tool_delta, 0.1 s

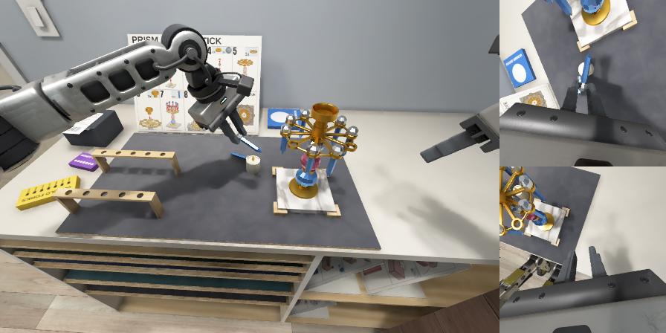R 316 222 267, -20 90 38, 88 0 47, 24. L -28 283 402, 37 92 16, -59 36 -73, 18. Base. Head 3 44. Camera 413, 0 69 72, 100 0 0

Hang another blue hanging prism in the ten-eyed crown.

R500500500500500500500 L535513464507491529492 E500500
